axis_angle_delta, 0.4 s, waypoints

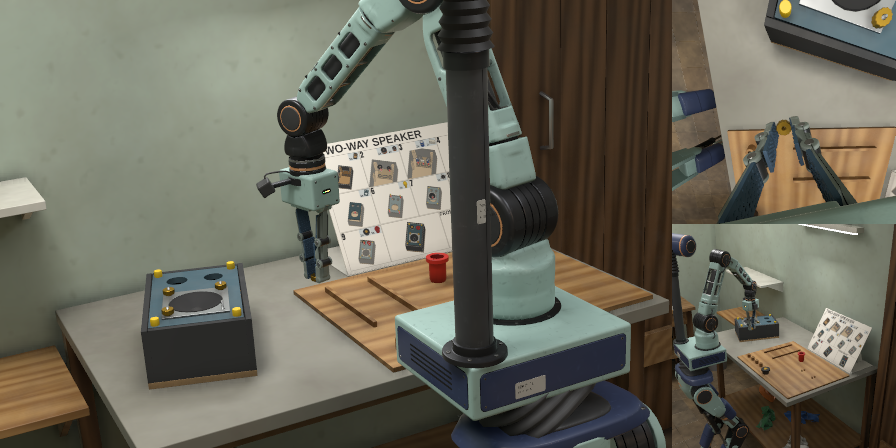R 405 158 164, 0 -1 -100, 97 25 0, 21. Base. Camera -1165 812 796, 87 -39 -31, -43 -90 -7

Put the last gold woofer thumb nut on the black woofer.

position: 1.3 6.0 1.2; rotation: 0.00 0.00 1.00 37.1; gripper: 0.8
base: 0.0 0.0 0.0
